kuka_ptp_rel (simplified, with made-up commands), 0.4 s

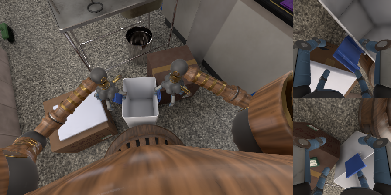R joints 80 48 -116 128 43 -99 -28, 439 -231 430, 0 1 -100, 14 99 1, 148, tips 0 -79 179, 80 0 179, -1 88 179, -80 0 179. L joints 66 38 -107 116 37 -100 135, 492 155 390, 0 0 -100, -14 -99 0, 142, tips 0 83 179, 79 0 179, 0 -79 179, -79 0 179. Torso joints 12. Camera 92 -11 1233, 39 -7 -92, -18 -98 0

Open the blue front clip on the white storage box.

R: PTP_REL {A1 2.64, A2 1.83, A3 -1.11, A4 -0.03, A5 0.56, A6 1.68, A7 -1.90}
R: GRIP(134.5)
R: SET_middle({middle_x 0.7, middle_y -5.4, middle_z -0.4})
L: PTP_REL {A1 0.80, A2 0.30, A3 -0.12, A4 -0.04, A5 0.24, A6 0.24, A7 -0.70}
L: GRIP(136.2)
L: SET_thumb({thumb_x 0.0, thumb_y -2.0, thumb_z 0.3})
